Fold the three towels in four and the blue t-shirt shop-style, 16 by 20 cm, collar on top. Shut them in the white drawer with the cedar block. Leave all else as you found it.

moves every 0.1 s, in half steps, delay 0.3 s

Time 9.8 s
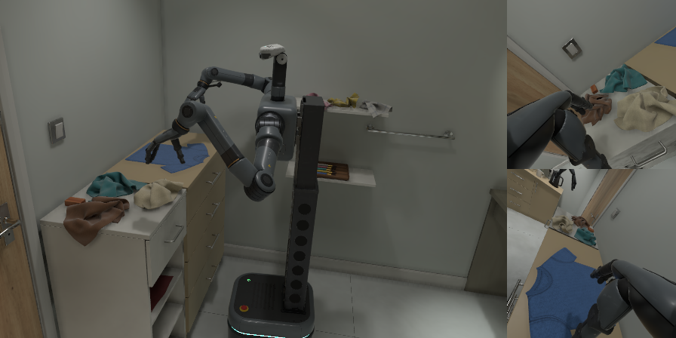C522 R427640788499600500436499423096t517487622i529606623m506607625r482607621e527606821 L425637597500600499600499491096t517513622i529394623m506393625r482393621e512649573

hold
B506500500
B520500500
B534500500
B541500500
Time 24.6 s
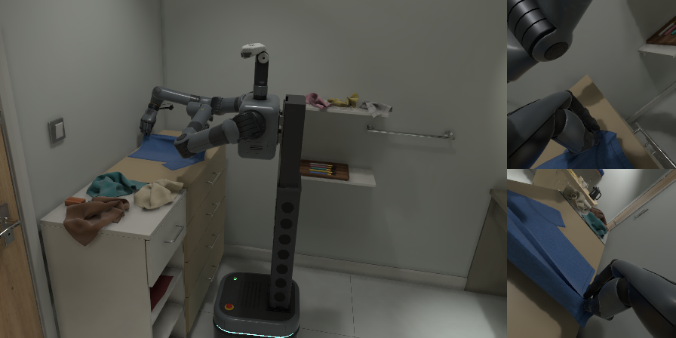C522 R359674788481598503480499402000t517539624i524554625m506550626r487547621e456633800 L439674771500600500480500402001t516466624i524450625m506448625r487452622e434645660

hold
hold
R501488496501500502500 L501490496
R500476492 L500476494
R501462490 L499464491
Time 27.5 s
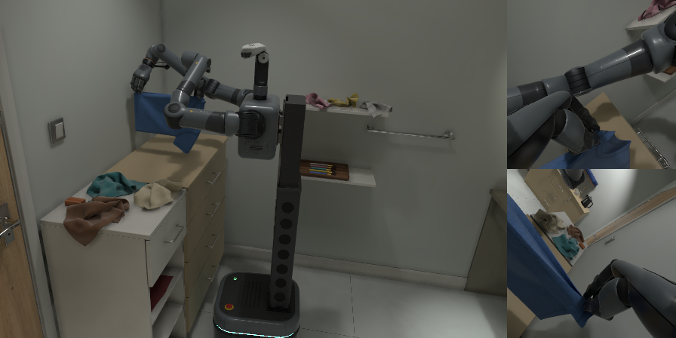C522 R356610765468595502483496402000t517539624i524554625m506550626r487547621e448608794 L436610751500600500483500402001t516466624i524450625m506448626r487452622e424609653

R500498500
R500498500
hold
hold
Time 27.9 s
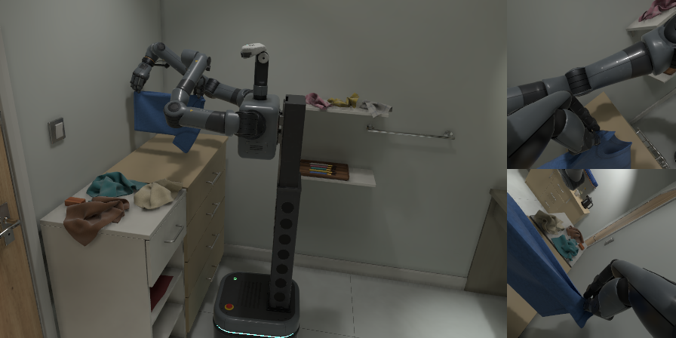C522 R356609765467595502483496401000t517539624i524554625m506550626r487547621e448608793 L436609751500600500483500401001t516466624i524450625m506448626r487452622e424608653

hold
hold
hold
hold
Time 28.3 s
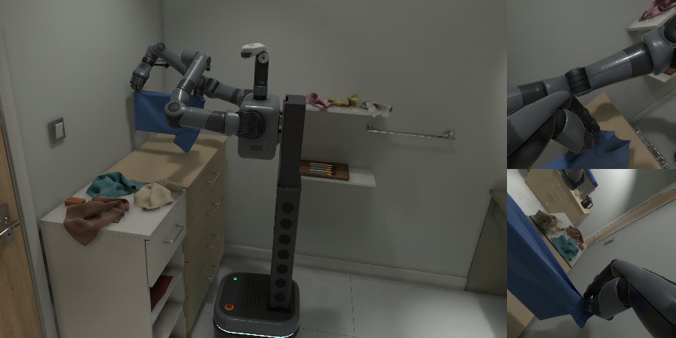C522 R356608764467595502483496401000t517539624i524554625m506550626r487547621e448608793 L436609751500600500483500401001t516466624i524450625m506448626r487452622e424608653

hold
hold
hold
R499506491502500501500 L499504491502500499500
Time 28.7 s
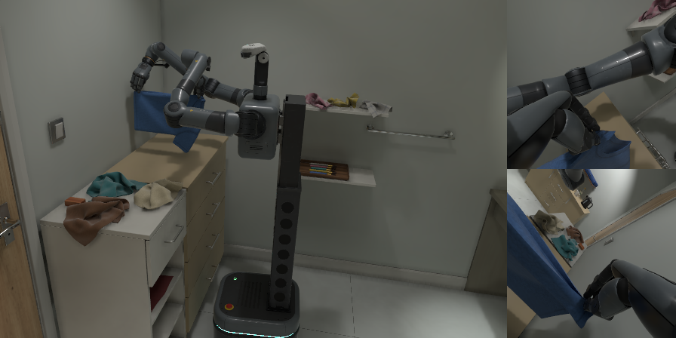C522 R356609765467595502483496401000t517539624i524554625m506550626r487547621e448608793 L436609751500600500483500401001t516466624i524450625m506448626r487452622e424608653

R497514482 L498512480504500499500
R495522469502500501500 L495520469504500499500
R491526462 L493526462504500499500
R490530457504500501500 L492532458504500499500
R490534457 L493534456504500499500t507458478
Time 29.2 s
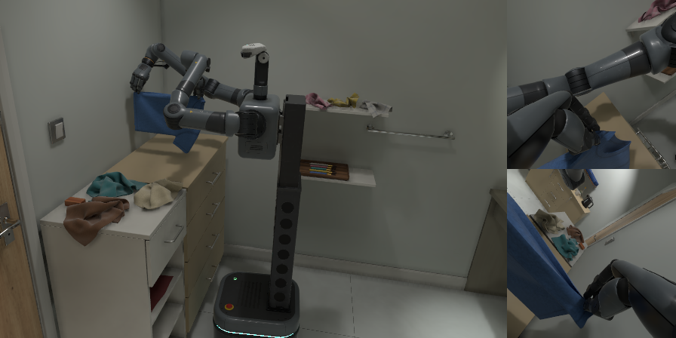C522 R356610763467594503483497401000t517539624i524554625m506550626r487547621e448609793 L436610749500600501483501401001t516466624i524450625m506448626r487452622e424610650

R492536458501500502500e497514497 L493534456505500497500
R492536458501500502500 L493536456507500498500
R492534458502500501500 L492536458506500500500
R492536458502500501500 L494536458504500499500
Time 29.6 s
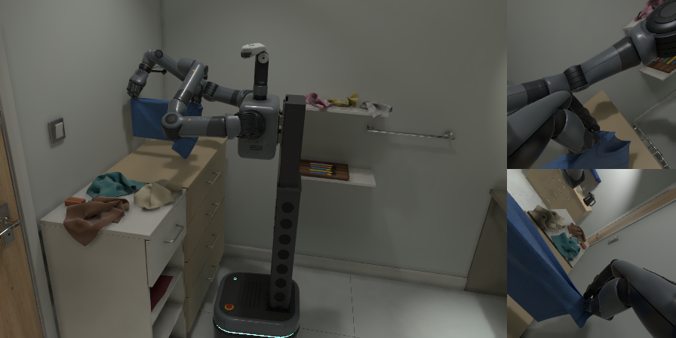C522 R353617754467594505483499401000t517539624i524554625m506550626r487547621e446612792 L434617740501600505483505402001t516466624i524450625m506448626r487452622e424619640

R491538460504502501500 L494538458505500497500
R493540460 L493540460507500498500
R493538460 L491540460507500498500
R493540460502500501500 L491540460507502498500
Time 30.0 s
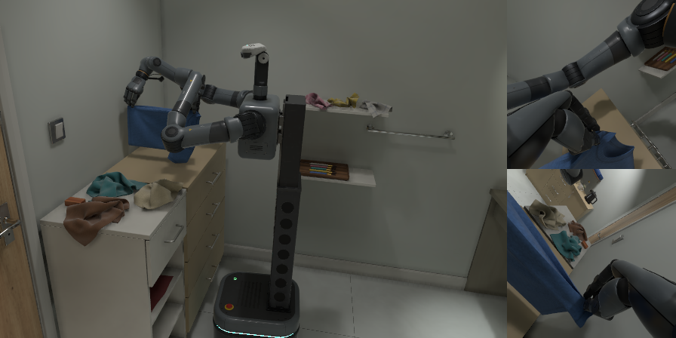C522 R352624745466594506483500401000t517539624i524554625m506550626r487547621e445616790 L433625731501599510483510402001t515466624i524450625m506448626r487452622e426628629

R491540462503502503500 L493540460507502498500
R493540462 L493540460507500498500
R493540462502500501500 L493540462506500500500
R493540462504500501500 L493540462506500500500
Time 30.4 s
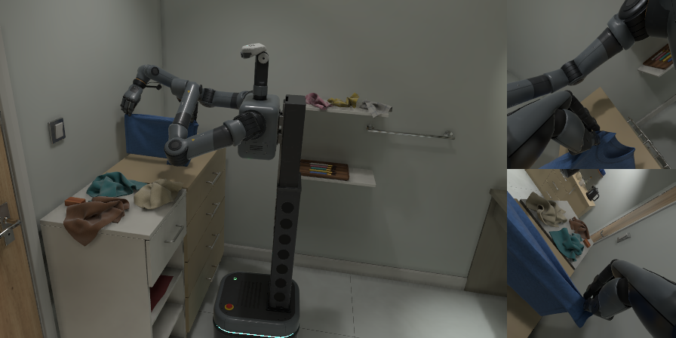C522 R350632737466594508482502402000t517539624i524554625m506550626r487547621e444620787 L431632723503599515483515403001t515466624i524449625m506448626r487452622e432638618

R493542462504502501500 L493542462507500498500
R492542464 L493542462507500498500
R494542465502502501500 L493544462507500498500
R494542465 L493544462507500498500
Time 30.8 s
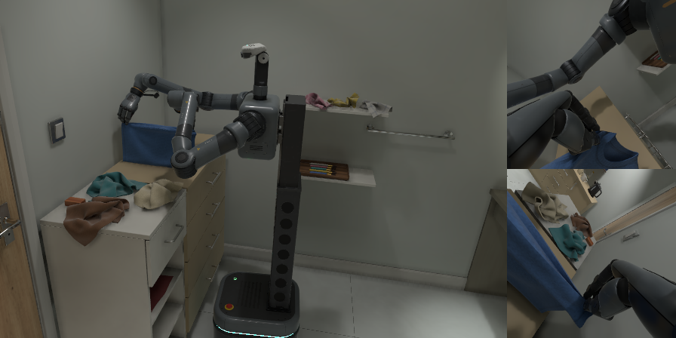C522 R348642728465593511481504402000t517539624i524554625m506550626r487547621e442624783 L430642714503598521483521404001t515466624i524449625m506448626r487452622e440646608

R492542464501500502500 L495542463507500498500
R493542462503500503500 L494542465506500500500
R494542465504502501500 L492544464506500500500
R494542465 L493544462507500498500
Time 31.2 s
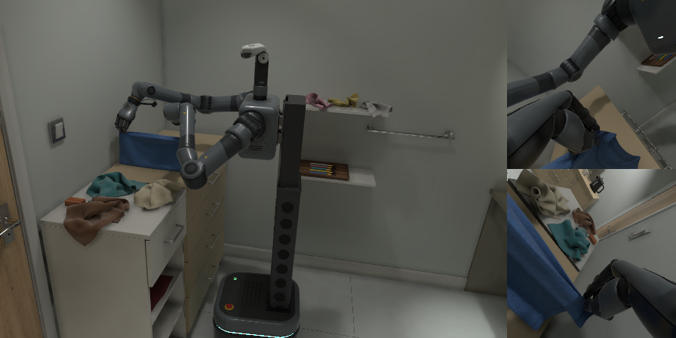C522 R347650721465593513480506402000t517539624i524554625m506550626r487547621e441628779 L428651707505596526484526405001t515466624i524449625m506448626r487452622e451653599

R492544464504500501500 L494542465507500498500
R494544467504502501500 L492544464507500498500
R494542465503502503500 L492544464507500498500
R494544465 L494544465507500498500
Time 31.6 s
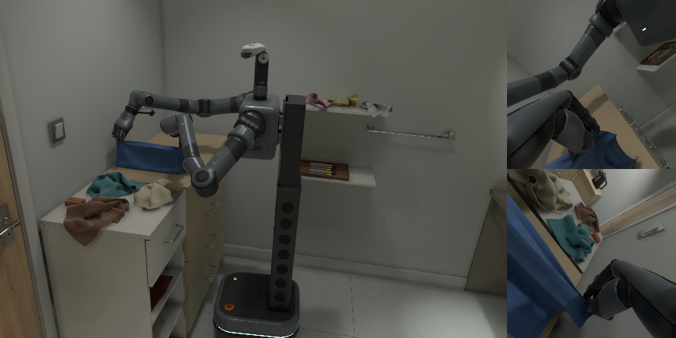C522 R345661712464592515479507403000t517539624i524554625m506550626r487547621e440631774 L427661698505595532484533407001t515466624i524449625m506448626r487452622e462658592

R494544465504500501500 L494544465507500498500
R494544467504502501500 L494546465509500499500
R492542466504502501500e495502467 L492544466509500499500
R493544469504502501500 L494544467507500498500
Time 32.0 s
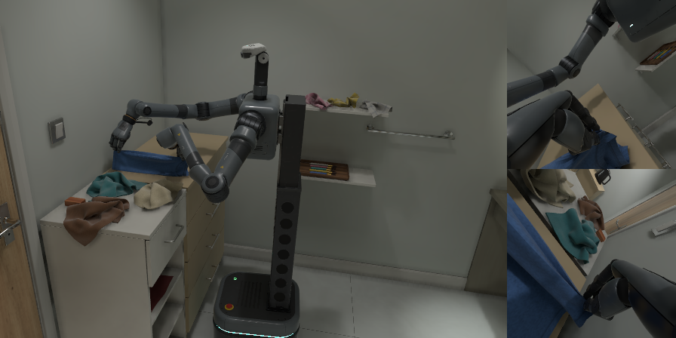C522 R344671704464592517478510403000t517539624i524554625m506550626r487547621e438634767 L425671690507593537484538409001t515466624i524449625m506448626r487452622e472661589

R494538471 L495540469506500500500
R496534474501500502500 L495536475504500499500
R496526480503500503500 L497526482502500499500
R497518489 L498518487502502499500
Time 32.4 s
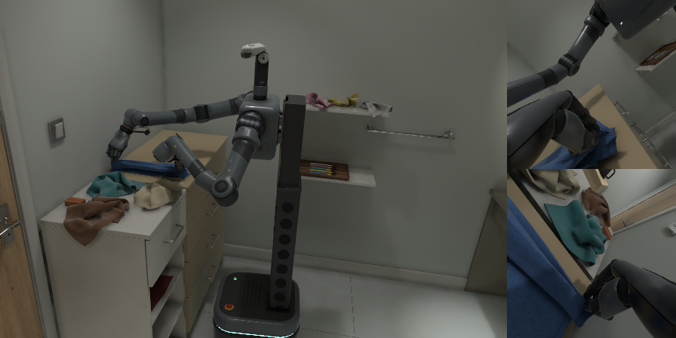C522 R342679698464591520477513404000t517539624i524554625m506549626r487547621e437635759 L424679684507590543485543411001t515465624i524449625m506448626r487452622e481663587

R500508494
L501502498500500500500
hold
hold
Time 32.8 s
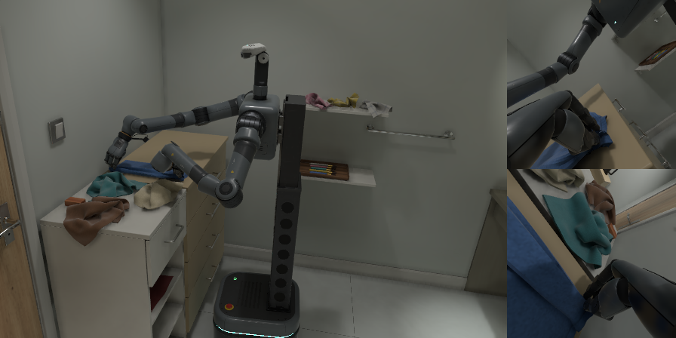C522 R341686693463590522476514404000t517539624i524554625m506549626r487547621e437636754 L423687678508588546485547413000t515465624i524449625m506448626r487452622e484665587

R499500502501500498500m500493496r500501500 Lt507459480i498525487m500514492
Rt501510496i500496498m500501499r499507502 Lt505471487i499513494m500505495r499493501
Rt500492499i501513500m500513500r498517502 Lt502497497i501492500m500487500r499483501
Rt500480500i502522500m500523501r498528501 Lt501516500i502477500m500480500r498475500
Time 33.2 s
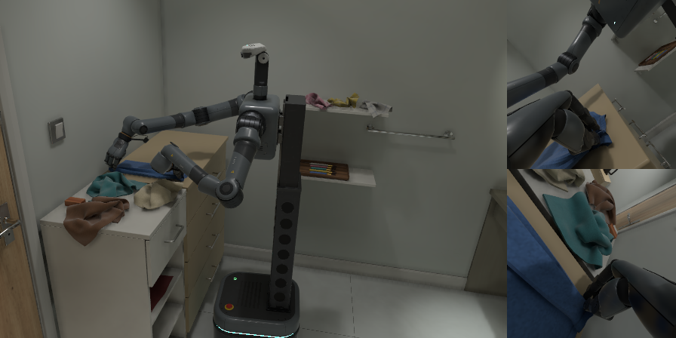C522 R342687692463590522476514404000t517539624i524554625m506549626r487547621e437637754 L423687678508588546485547413000t515465624i524449625m506448626r487452622e485665587

Rt500475500i502521499m500524499r498519499 Lt501522501i502476499m500484499r498481500
Rt500483500m500516499 Lt501521501i502480499m500485499r499491499
Rt500493500r500505499 Lt500509500i501493499m500493499r499494499
Rt500499500 Lt500501500
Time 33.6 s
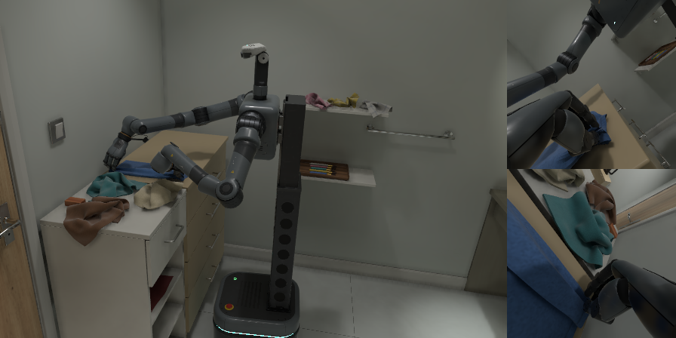C522 R341687693463590523476514404013t517533623i525564625m506561626r486564622e437636753 L423687678508588546485547413011t516465622i525440625m506436626r486437622e484665587

hold
Li500501500
hold
hold
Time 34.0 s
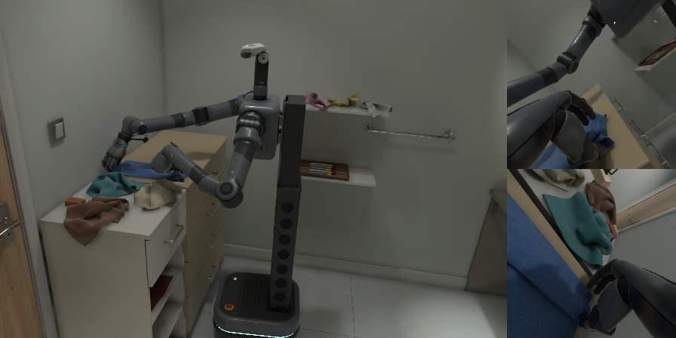C522 R341687693463590523476514404044t517516623i526577624m506577625r485576621e437636753 L423687678508588546485547413045t517484624i526422624m506423625r485424621e485665587

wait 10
R504480499498500499500 L499484496
R506460500 L497468489498500501500
R512444502496500501500 L499452483495500503500e491474483
R516434503494502500500 L499444483494500500500
R520434510493502496500 L499448489491500501500
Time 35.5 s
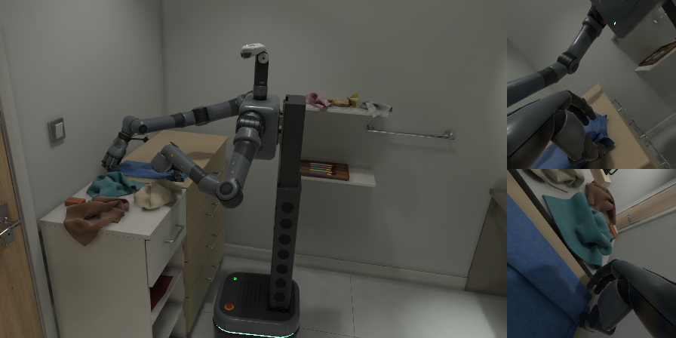C522 R342686692464590522476514404044t517517623i526577624m506577625r485577621e437636754 L423687678508588546485547413044t517483624i526423624m506423625r485423621e484664587

R521438519491504495500 L501458496491500501500
R524444537492506493500 L500466500491500501500
R530450553494506494500 L499472502491500501500
R533452569492506493500 L499476502489500501500
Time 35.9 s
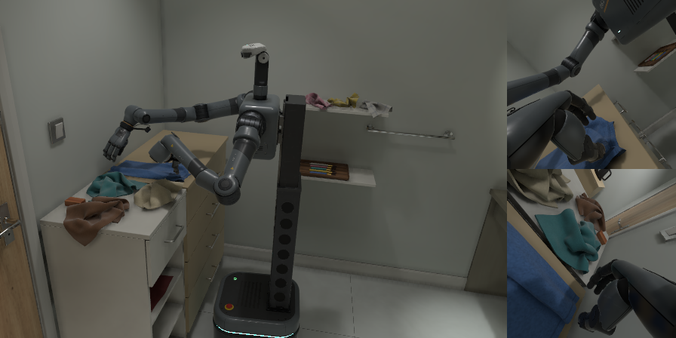C522 R345672693464592519476510404044t517517623i526577624m506577625r485577621e437633760 L422675674507591542484542411044t517483624i526423624m506423625r485423621e482659583

R536456580492506493500 L501476502489500501500
R538460587492506493500 L501478502491500501500
R537468589492506493500e536496574 L501480502491500501500
R538476587494506492500 L501478502491500503500
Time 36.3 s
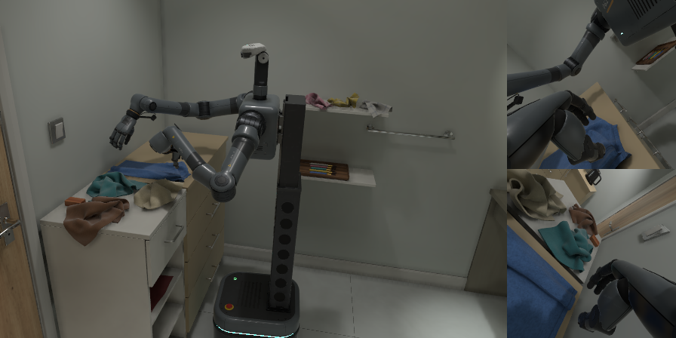C522 R351661704469594514472505404044t517517623i526577624m506577625r485577621e440633773 L422669674506593535484536408044t517483624i526423624m506423625r485423621e478655582

R539482583494506492500 L499476502491500503500
R539488579494508492500 L501476502489500501500
R537490576497508491500 L502474507489500501500
R538492574497508491500 L500472513489500501500
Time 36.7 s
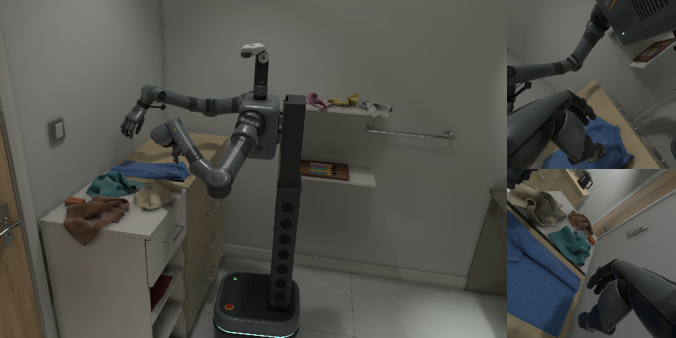C522 R360653723473596510467501406044t517517623i526577624m506577625r485577621e448633789 L422664674504596528484529406044t517483624i526423624m506423625r485423621e474651581

R538494574496510493500 L500472515489500501500
R539496577496510493500 L500472519489500503500
R540496575497508491500 L502472521491500503500
R538498568499506491500 L502474521491500501500
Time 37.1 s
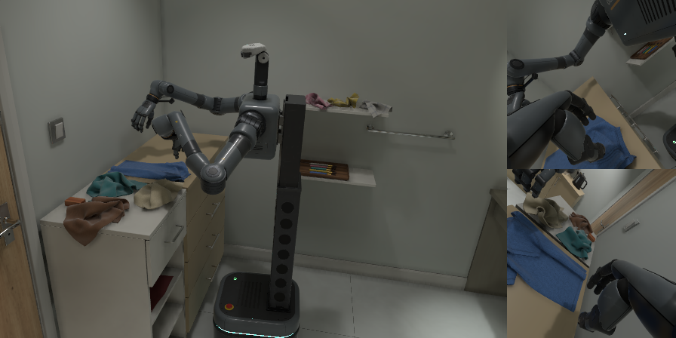C522 R368651739479597508462499408044t517517623i526577624m506577625r485577621e457633800 L422658676504598520484521404044t517483624i526423624m506423625r485423621e468647582

R532498560498506493500 L500478519491500501500
R524498545499506496500 L500484515
R516500530499504496500 L501490511498500501500
R508500515 L501494504
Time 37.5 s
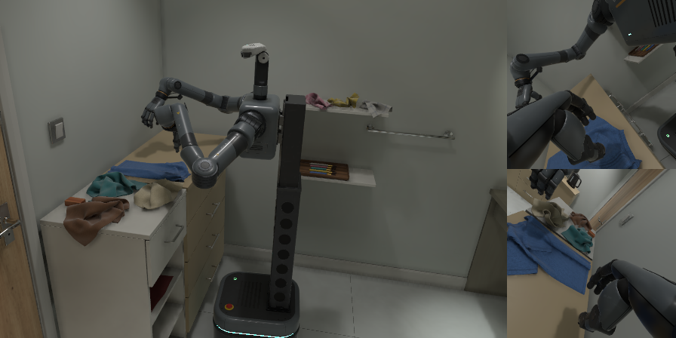C522 R377650755484599507456499410044t517517623i526577624m506577625r485577621e468633809 L422652680502599512483513402044t517483624i526423624m506423625r485423621e461643584

R503500505
hold
hold
R489502488500498500500t500503500i500498500m500497500r500497500 L497502518498500499500t500497500i500502500m500503500r500503500
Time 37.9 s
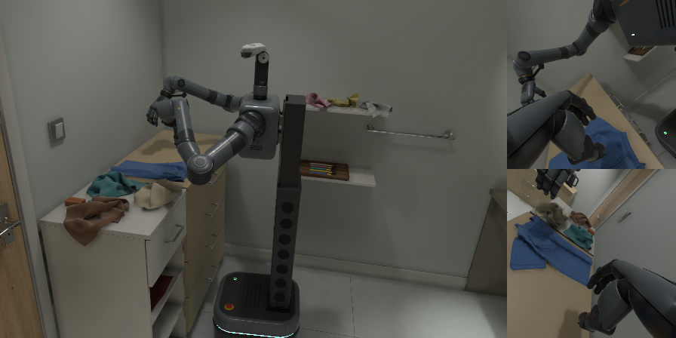C522 R381650763487599506453499412044t517517623i526577624m506577625r485577621e473632813 L422650682501600509483509402044t517483624i526423624m506423625r485423621e457641586

R475506473499496502500t500505500m500499500 L495506536t500495499m500501500
R462512461501492502500t501517497i499492499m500495499r500497500 L490512553498500499500t501482497i499509499m500505499
R454516452501490502500t500501500i500500501m500499500 L486516565t500499500i500500501m500501500
R451520447501490502500t501512498i499493499m500495499 L488522574498500501500t501489498i500506499m500505499
